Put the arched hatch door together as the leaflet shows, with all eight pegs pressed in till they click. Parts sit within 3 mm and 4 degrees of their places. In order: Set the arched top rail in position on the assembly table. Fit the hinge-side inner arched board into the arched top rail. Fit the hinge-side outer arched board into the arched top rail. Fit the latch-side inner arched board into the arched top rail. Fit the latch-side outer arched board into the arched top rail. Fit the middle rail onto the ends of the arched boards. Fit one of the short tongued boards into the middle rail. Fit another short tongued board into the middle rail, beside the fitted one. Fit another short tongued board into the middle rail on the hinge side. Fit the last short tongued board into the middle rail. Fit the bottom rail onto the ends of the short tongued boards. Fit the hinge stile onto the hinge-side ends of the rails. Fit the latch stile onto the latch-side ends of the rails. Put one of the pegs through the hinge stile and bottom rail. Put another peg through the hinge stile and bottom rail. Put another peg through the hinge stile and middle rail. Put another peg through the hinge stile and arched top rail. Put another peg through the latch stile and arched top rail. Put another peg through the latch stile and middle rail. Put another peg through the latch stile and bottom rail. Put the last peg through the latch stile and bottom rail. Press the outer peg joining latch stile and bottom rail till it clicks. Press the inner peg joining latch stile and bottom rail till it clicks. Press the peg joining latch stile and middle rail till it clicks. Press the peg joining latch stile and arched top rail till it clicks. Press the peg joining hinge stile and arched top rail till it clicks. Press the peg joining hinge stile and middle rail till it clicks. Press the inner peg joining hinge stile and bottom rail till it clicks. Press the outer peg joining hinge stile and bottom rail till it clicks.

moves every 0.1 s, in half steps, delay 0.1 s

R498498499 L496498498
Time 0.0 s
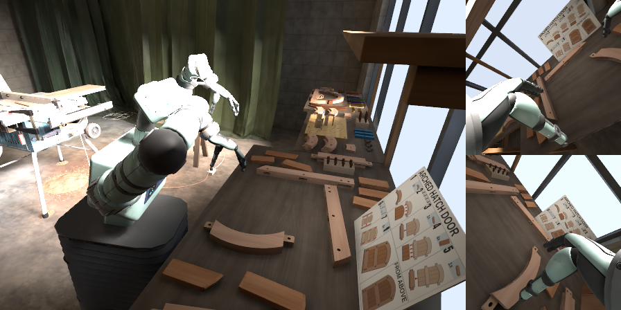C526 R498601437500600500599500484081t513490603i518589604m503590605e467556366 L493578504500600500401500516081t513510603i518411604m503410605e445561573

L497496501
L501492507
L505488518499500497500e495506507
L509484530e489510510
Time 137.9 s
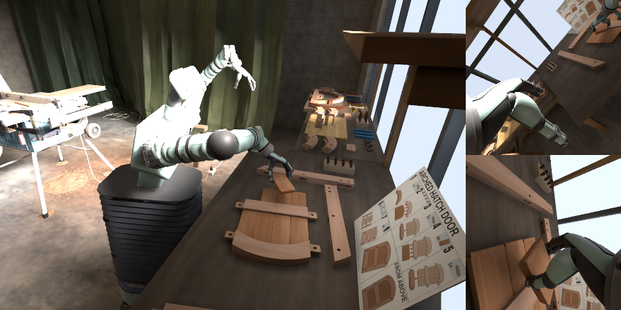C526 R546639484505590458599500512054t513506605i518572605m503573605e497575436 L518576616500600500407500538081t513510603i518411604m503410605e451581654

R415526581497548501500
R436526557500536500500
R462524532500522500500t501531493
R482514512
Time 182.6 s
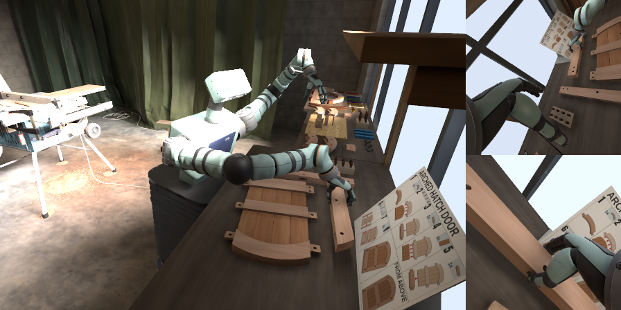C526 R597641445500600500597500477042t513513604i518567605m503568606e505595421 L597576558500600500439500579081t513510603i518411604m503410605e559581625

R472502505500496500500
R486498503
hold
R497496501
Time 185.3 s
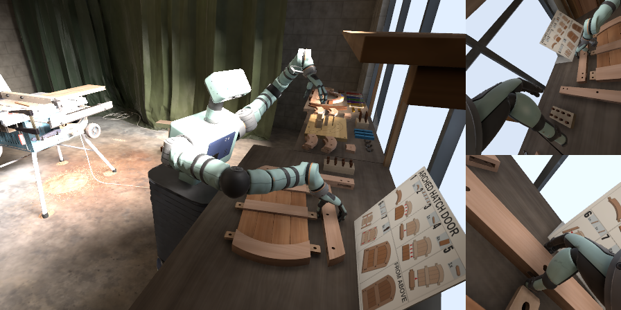C526 R593658446500600500598500479059t512503604i518575605m503575605e503604417 L597576557500600500439500579081t513510603i518411604m503410605e559581624

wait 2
R498492499501500507500
R500486500504500517500
R501480498506500527500
R500478500506500531500
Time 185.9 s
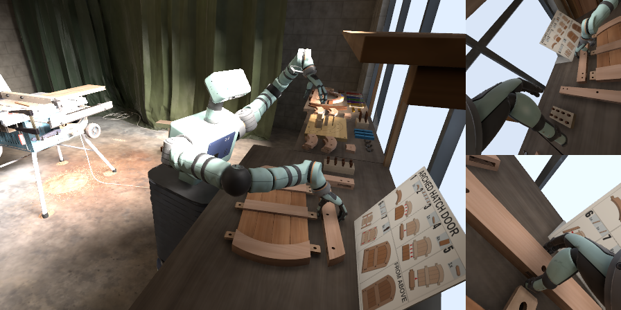C526 R593657446494600501598506479059t512503604i518575605m503575605e505603419 L597576557500600500439500579081t513510603i518411604m503410605e559581625

R497482501505500524500
R490488502503500512500
R480492502
R468496503
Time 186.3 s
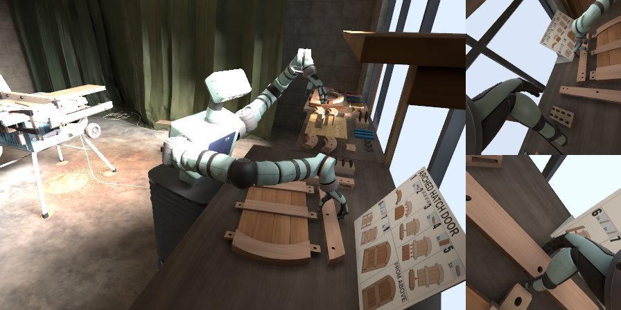C526 R592654447477597505595524480059t512503604i518575605m503575605e509601424 L597576558500600500439500579081t513510603i518411604m503410605e559581624

R461496505
R460496507
R464498508
R466498507i500498500
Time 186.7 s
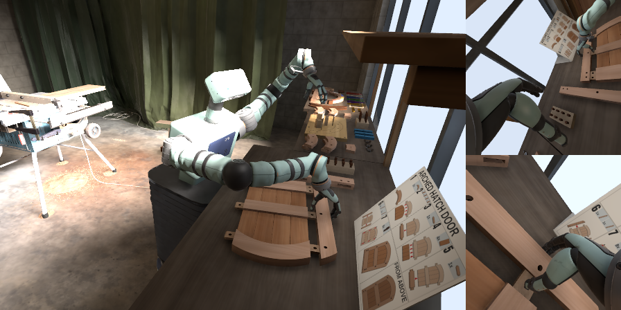C526 R585654448477597505595523480060t512503604i518576605m503576605e504599419 L597576557500600500439500579081t513510603i518411604m503410605e559581625

R472496505m500498500
R479496504
R486498503i500498500
R491496500
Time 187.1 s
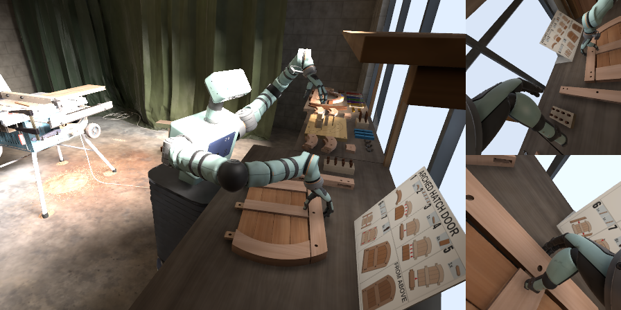C526 R579654449477597505595523480059t512503604i518575605m503575605e501598416 L597576558500600500439500579081t513510603i518411604m503410605e559581625

R494496499
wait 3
Rm500498499
hold
Ri500498501
hold
Rm500499500 L496500498500502500500t500498501i500502501m500503500
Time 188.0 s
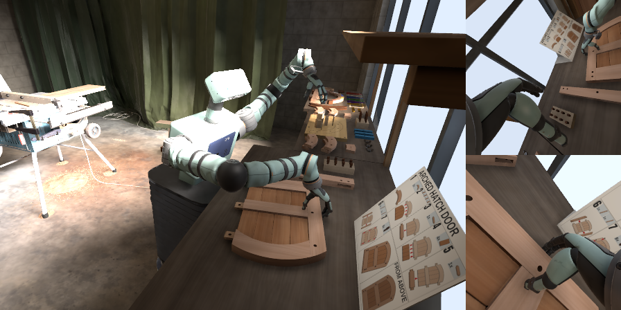C526 R579654449477597505595524480059t512503604i518575605m503574605e501598416 L597576557500600500439500579081t513510603i518411604m503410605e559581625

R500492500498500499500 L494516489500508500500t500495501i500505501m500505500
R503482499498500495500m500499501 L491538476500518500500t500496501m500505500
R495448496497500486500m500500501 L485570459500532500500t500494500i500505500m500505500
R482412490496500479500i500501499e465450480 L484596443500542500500t500495500i500505500m500505500
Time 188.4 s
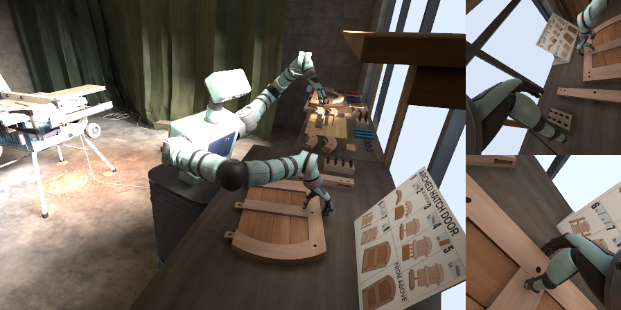C526 R579651449480598504596521480058t512503604i518573606m503574605e499595415 L596583554500600500448499585078t513506604i518416605m504415605e557582626

R453384477496502483500m500501500e443436471 L480608437498548499500t500495501i500503501m500502500
R424374460e421432466 L478610436498550499500t500482501i500512501m500507500
R404390450499502497500i500501500e405446463 L480612435500550500500t500496500i500502500m500501500e517500492
R395412446499504497500e394460463 L483614434500550500500t500489500i500507500m500504500e546502470
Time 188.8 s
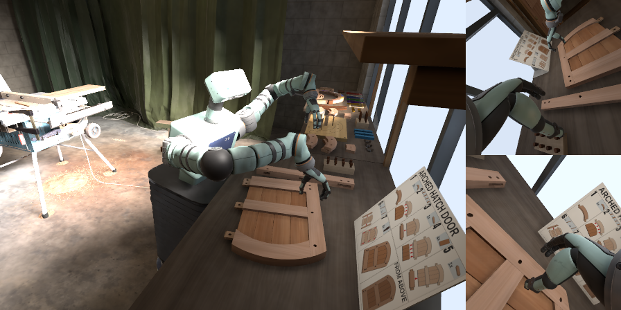C526 R571630444490599502597510478058t512503604i518574605m503574605e488584409 L593604542500600500476500597064t513498605i518422606m504420605e557583626

R393430445501504498500 L483618434500550500500t500509499i500494499m500499500
R394432443501504498500 L480614435498548499500t500508499i500495499m500499500
R391436444498504499500 L483614444498542499500
R391434444498502499500 L486602457498536499500
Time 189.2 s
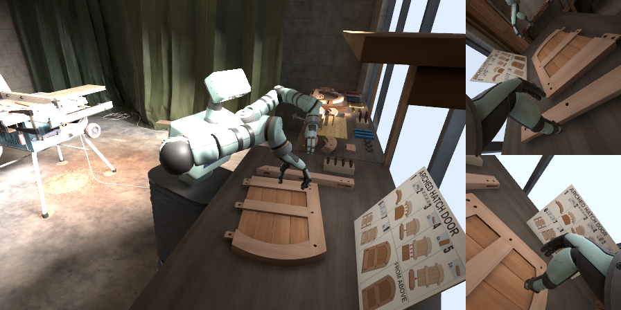C526 R548613432494600502597507475059t512503604i518575605m503575605e462577402 L590630528500600500513500599063t513497605i518422606m504421605e568584618

R391434444500502500500 L490568474500522500500
R391434444500504500500 L494532489
R391434446498504499500
R391434446499504497500
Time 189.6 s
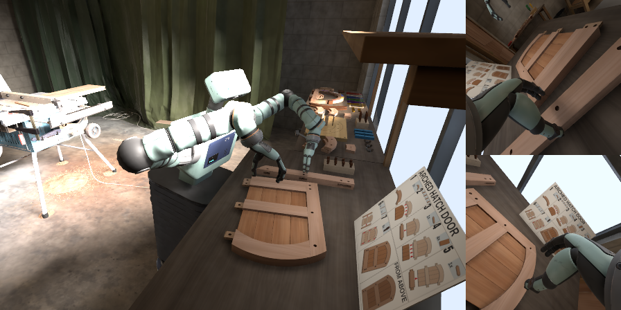C526 R525599420496600501596504473059t512503604i518575605m503575605e436576403 L588646521499600500530500595068t513501604i518420605m504421605e576587611

R393434445499504497500
R394436443
R396438444498502499500
R404440450498504499500 L499498502500502500500
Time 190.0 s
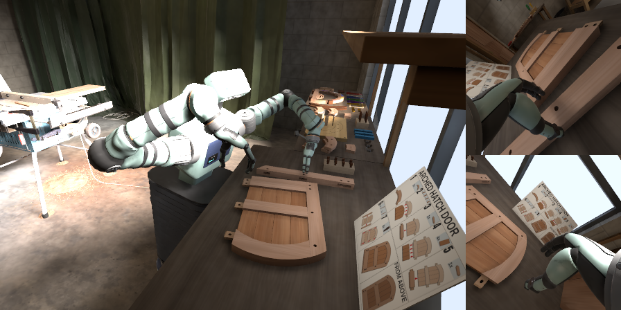C526 R502586408499600501596502470059t512503604i518575605m503575605e417579409 L588646521500600500530500595068t513501604i518420605m504421605e576587611

R426454464
R455472478500502500500
R481484489
hold
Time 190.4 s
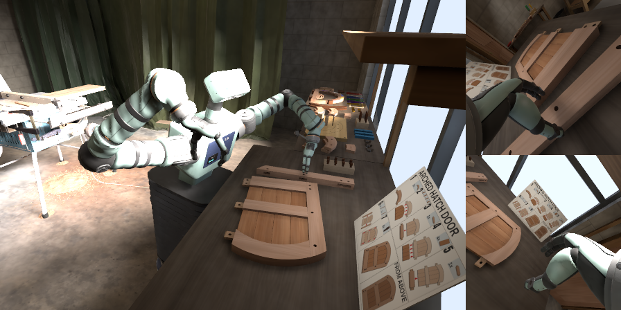C526 R486576400500600500595500468059t512503604i518575605m503575605e409581413 L588646521500600500531500595068t513501604i518420605m504421605e576587610

hold
hold
hold
hold
L499498502
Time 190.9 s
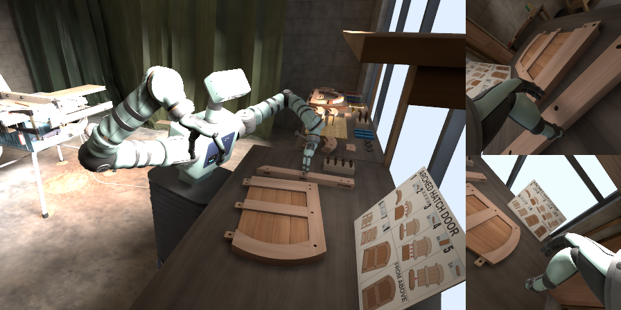C526 R485576399500600500595500468059t512503604i518575605m503575605e409581413 L588646521500600500531500595068t513501604i518420605m504421605e576587610

R501498503
hold
hold
hold
L498510499
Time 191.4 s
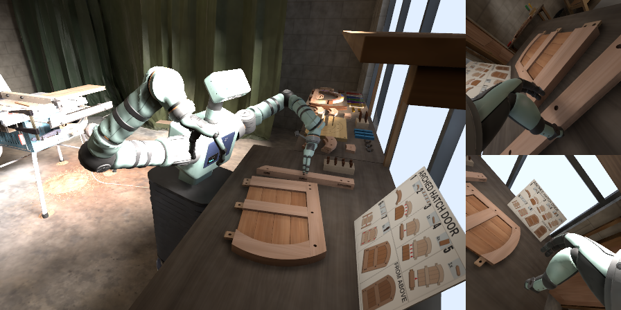C526 R486576399500600500595500468059t512503604i518575605m503575605e410581413 L588646521500600500531500595068t513501604i518420605m504421605e576587611

L498526499499498497500t500496500i500504500m500503500
L498540499t500494500i500506500m500505500
L499548502t500494500i500506500m500505500
L499534502t500494500i500506500m500505500
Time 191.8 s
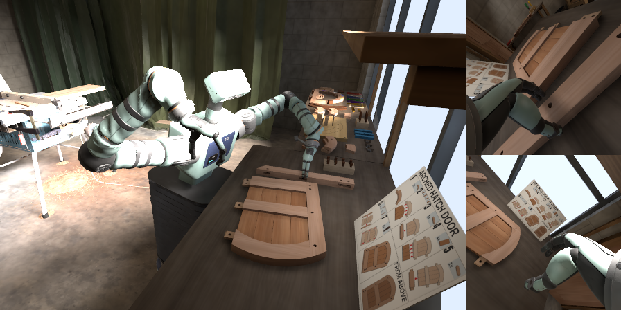C526 R486576399500600500595500468059t512503604i518575605m503575605e410581413 L588653521501600500530500595060t513497604i518425605m504424605e577588610

L497516501500500500500t500494500i500506500m500505500
R497496503 Lt500495500i500506500m500505500
Lt500495500i500505500m500505500
Lt499500500i500505500m500505500
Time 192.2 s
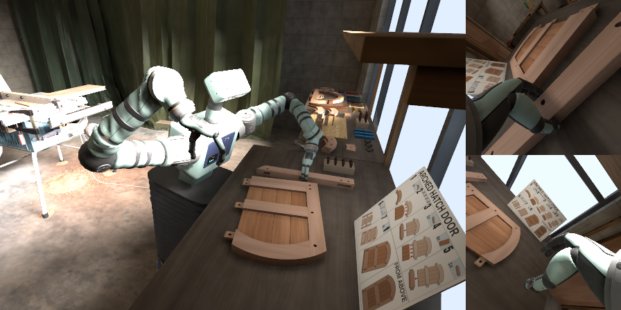C526 R486576399500600500595500468059t512503604i518575605m503575605e409581413 L588657521500600500530500595048t513491604i518432605m504430605e578590609

Lt500501500i500501500m500505500
Lm500505500
Lt500493500i500504500m500501500
Lt501481498i500511499m500504499
Lt502470494i500518497m500508498
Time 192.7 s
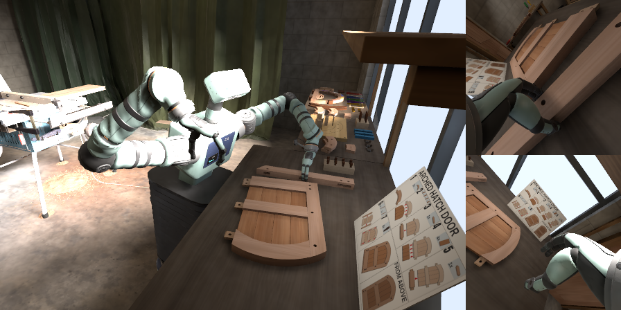C526 R485576399500600500595500468059t512503604i518575605m503575605e409581413 L588657521501600500530500595044t513491604i518434605m504434606e578590609

Lt502469492i499519495m500510497
Lt502468492i499520495m500511497
Li499520495
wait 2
L499482502
L499464502
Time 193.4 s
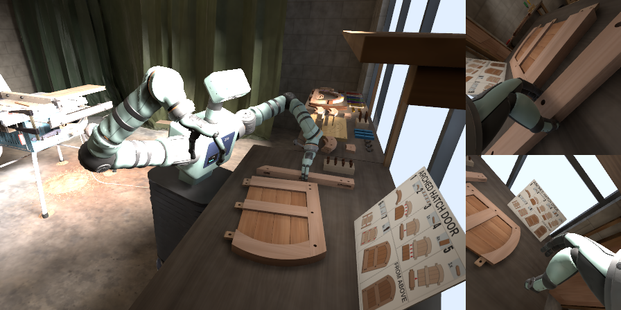C526 R485576399500600500595500468059t512503604i518575605m503575605e409581413 L588657521501600500530500595041t512489605i518435605m504434605e578590609

L498440499
L495420496500498500500
L483424475500492500500
L468440449500486500500
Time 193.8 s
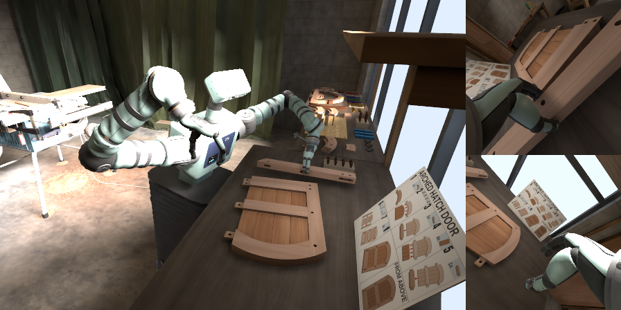C526 R486576399500600500595500468059t512503604i518575605m503575605e409581413 L588646520501600500530500595041t512489605i517436605m504435605e576587611

L454448421500478500500e530480446
L440450402499472502500e537472420
L433450392497466501500
L434456391498462499500
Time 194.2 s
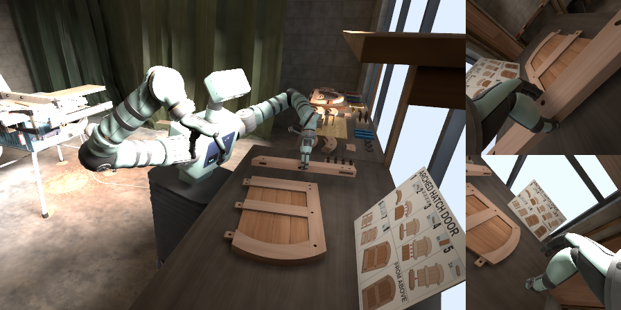C526 R486576399500600500595500468059t512503604i518575605m503575605e409581413 L578635505500600501514499599041t512489605i517436605m504435605e582583600

L446472398498454499500
L460492411497444501500
L476510426497438501500
L486518437498436499500
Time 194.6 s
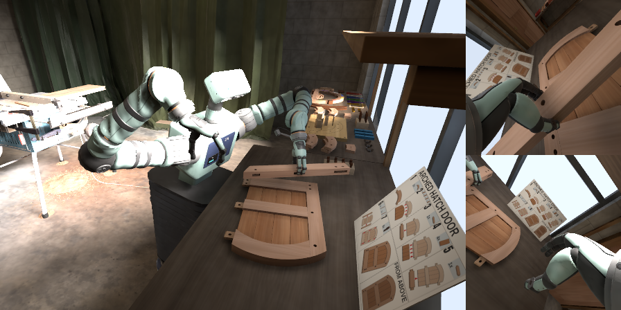C526 R485576399500600500595500468059t512503604i518575605m503575605e410581413 L567630482500600501479499598041t512489605i517436605m504435605e586574575

L491522441498438499500
L492522444498440499500
L492516457498452499500
L494510473498468499500
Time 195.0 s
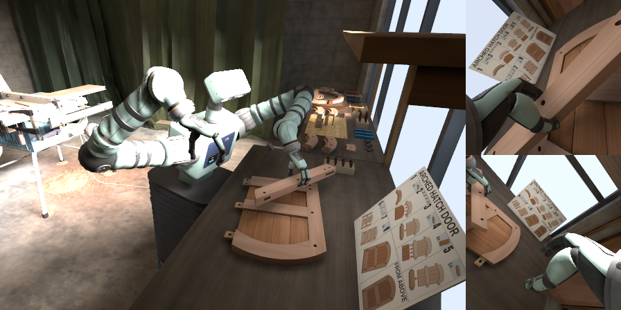C526 R485576399500600500595500468059t512503604i518575605m503575605e409581413 L564635468499600501437499578041t512489605i517436605m504435605e582569551

L498504488498484499500
hold
hold
hold
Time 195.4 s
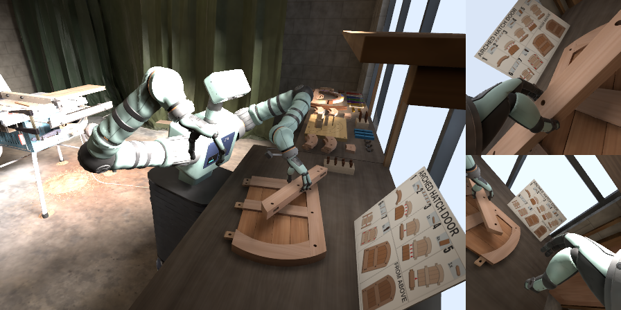C526 R485576399500600500595500468059t512503604i518575605m503575605e410581413 L564637464500600500426500567041t512489605i517436605m504435605e579567543

hold
B497496503
B493489509
B487482516
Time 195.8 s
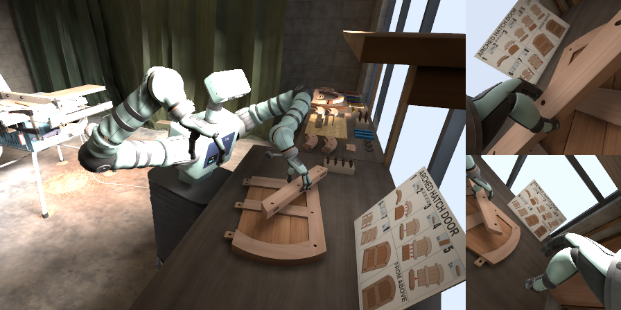C526 R486576399500600500595500469059t512503604i518575605m503575605e409581412 L564637464500600500426500567041t512489605i517436605m504435605e579567543

B482475522
B478468527
B474461532
B470456537
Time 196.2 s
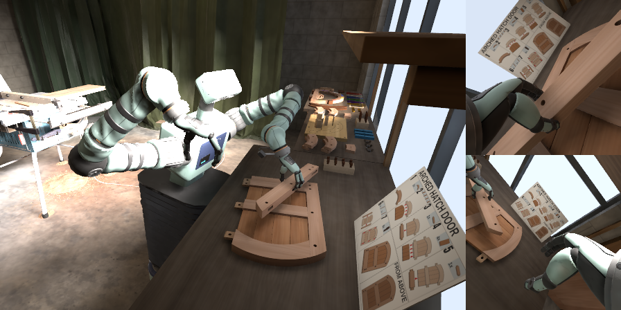C526 R482576397500600500597500475059t512503604i518575605m503575605e405581405 L556637467500600500422500562041t512489605i517436605m504435605e566567546

B467452541
B465448543
B464445546
B463443548
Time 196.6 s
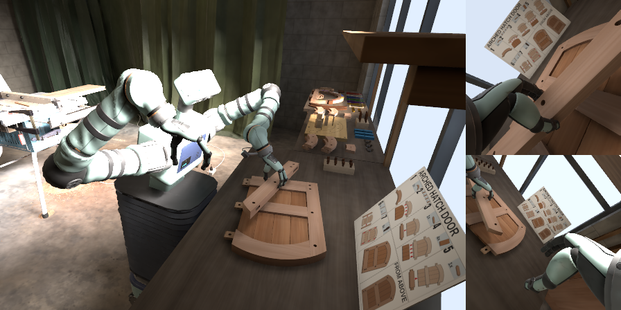C526 R475576391500600500599500487059t512503604i518575605m503575605e398581390 L540637470500600500415500552041t512489605i517436605m504435605e540567550

B462442548
B462443547
B464445546
B466448544
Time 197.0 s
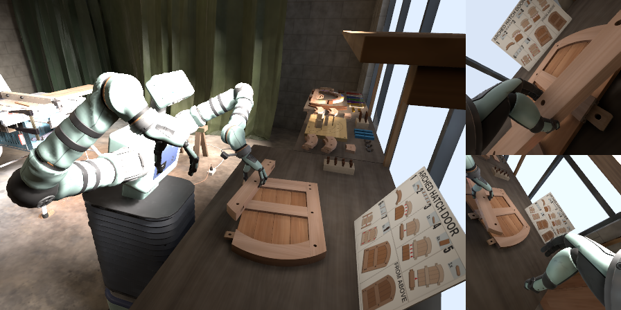C526 R468576383500600500600500501059t512503604i518575605m503575605e392581370 L521637470500600500408500539041t512489605i517436605m504435605e510568550

B468451541
B470456537
B473461532
B478467527
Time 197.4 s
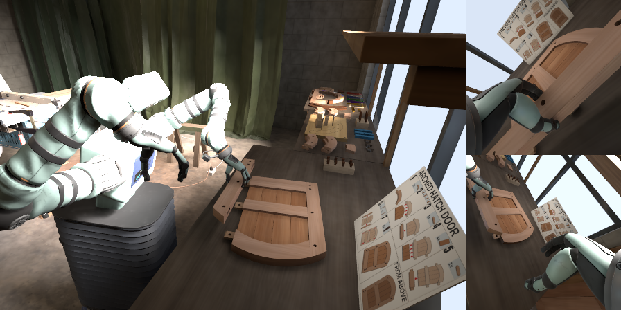C526 R464576375500600500599500514059t512503604i518575605m503575605e390581353 L505637468500600500404500527041t512489605i517436605m504435605e483568546

B482474522
B487482516
B492489510
Lt504468491m500510498
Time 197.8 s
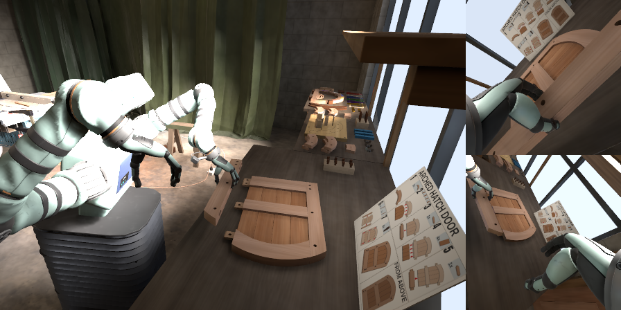C526 R461576370500600500598500521059t512503604i518575605m503575605e390581344 L496637466500600500402500520041t512489605i517436605m504435605e469568543

hold
hold
hold
hold
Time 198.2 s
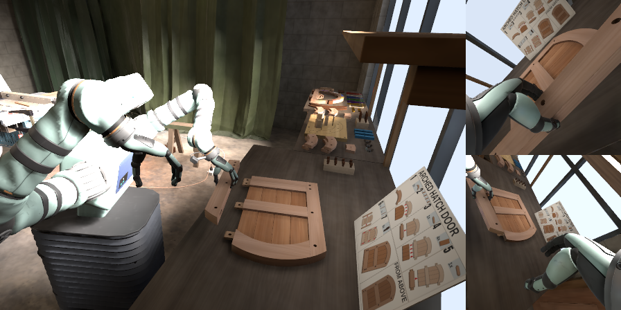C526 R462576371500600500598500522059t512503604i518575605m503575605e389581343 L495637467500600500402500520041t513489605i517435605m503435605e468568542

L496510498
L500524500
L502518501500502500500
L501504503
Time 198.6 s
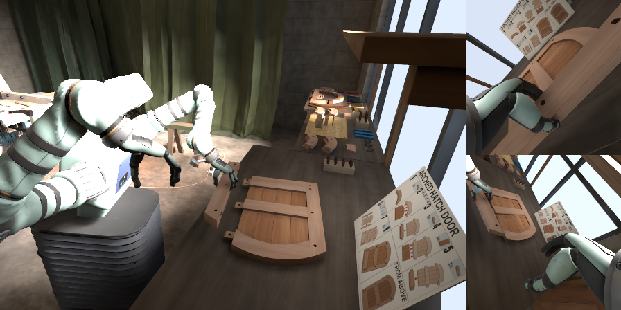C526 R461576370500600500598500522059t512503604i518575605m503575605e389581343 L495640466500600500402500520041t513489605i517435605m503435605e469569542

Lt501468491
hold
hold
L497496501
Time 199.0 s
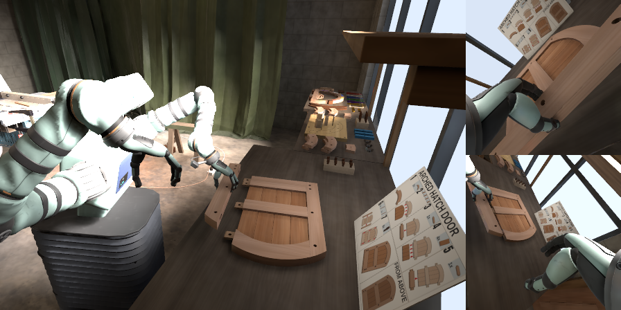C526 R461576370500600500598500522059t512503604i518575605m503575605e389581343 L496641466500600500402500521041t513489605i517436605m503435605e469570542

hold
hold
hold
hold
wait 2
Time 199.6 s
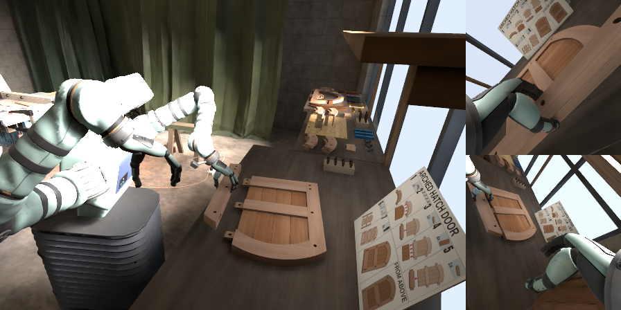C526 R461576370500600500598500522059t512503604i518575605m503575605e389581343 L495641466500600500402500521041t512489605i517436605m503435605e469570541

L498494504
hold
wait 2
L493508501
L488524502
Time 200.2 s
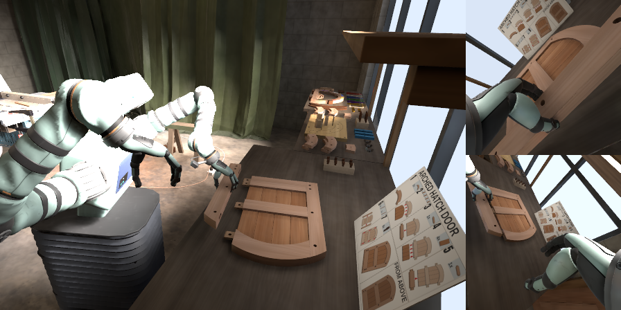C526 R461576370500600500598500522059t512503604i518575605m503575605e389581343 L495642466500600500402500521041t512489605i517435605m503435605e470570541

L493544501
L497556503
L498550504
L497536501
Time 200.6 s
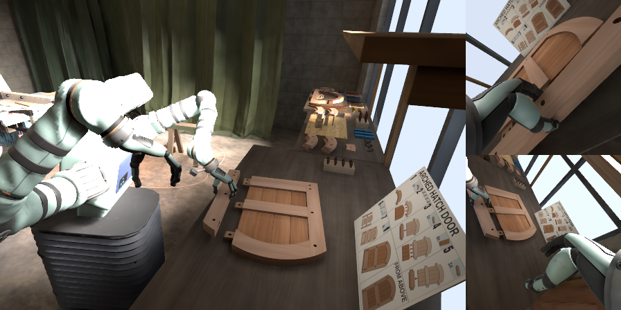C526 R461576370500600500598500522059t512503604i518575605m503575605e389581343 L494651466500600500402500521041t512489605i517436605m503435605e472575540

L497520501
L497510503t501476494i500515497m500508498
Lt500491499i500505499m500503499
Lt500501500i500499500m500499500
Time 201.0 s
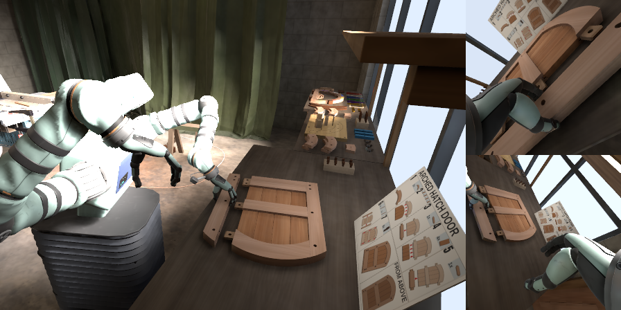C526 R461576370500600500598500522059t512503604i518575605m503575605e389581343 L494657466500600500402500521041t512489605i517435605m503435605e474580538

Lt500501500i500499500
Lt500501500i500499500m500498501
Lt500502500i500498500m500497501
Lt500506500i500495500m500493500
Lt501507500i500491500m500490500
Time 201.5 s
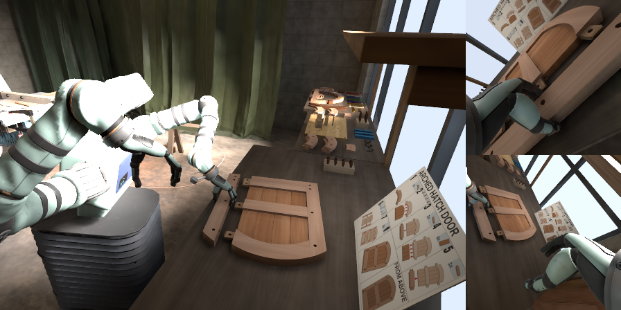C526 R461576370500600500598500522059t512503604i518575605m503575605e389581343 L494658466500600500402500521048t512492605i518432605m503432606e474580539

Lt501504500i500494500m500494500
Lt500501500m500498500
Lt500499500
Lm500501500
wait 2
L497494501498500490500
